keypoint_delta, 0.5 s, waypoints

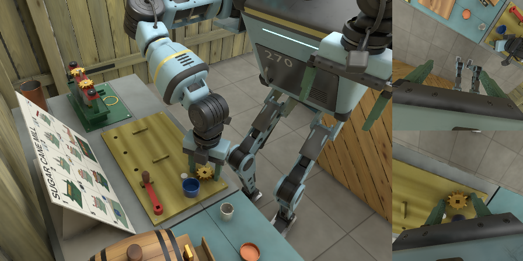R 39 627 522, 0 100 0, 92 0 -39, 61. L 261 326 427, 0 100 0, -73 0 68, 110. Base. Camera 641, 2 67 74, 100 -2 0

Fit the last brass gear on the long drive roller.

R501500500520499491476500509 L500500500 B500500500
